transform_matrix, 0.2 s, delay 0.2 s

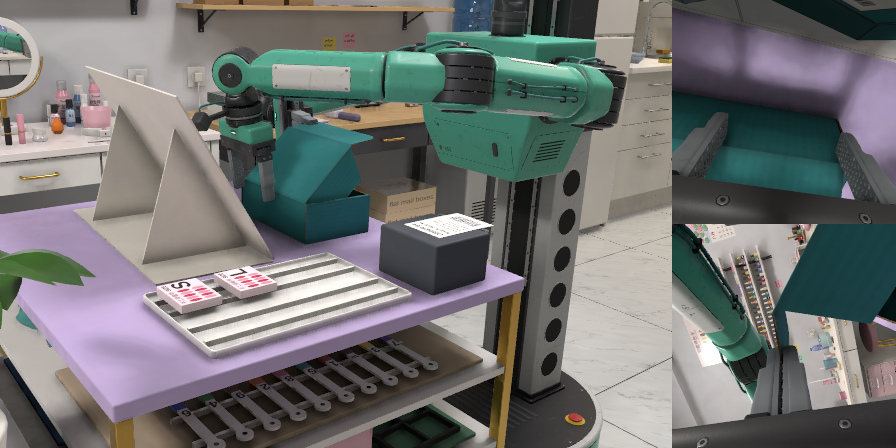R 560 -27 162, 14 99 -1, -9 0 -100, 1. L 709 12 67, -14 0 -99, 0 -100 0, 92. Base. Camera 1355 1117 406, -57 -76 -30, -80 59 3
right matrix: 0.986 -0.090 0.138 0.560 -0.139 -0.001 0.990 -0.027 -0.089 -0.996 -0.014 0.162; gripper: 0.001
left matrix: 0.991 0.001 -0.136 0.709 0.001 -1.000 0.002 0.012 -0.136 -0.002 -0.991 0.067; gripper: 0.092
base: 0.000 0.000 0.000

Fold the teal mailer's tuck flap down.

right matrix: 0.884 0.451 0.123 0.561 -0.140 0.006 0.990 -0.025 0.446 -0.893 0.068 0.135; gripper: 0.000
left matrix: 0.991 0.001 -0.137 0.709 0.002 -1.000 0.001 0.012 -0.137 -0.001 -0.991 0.066
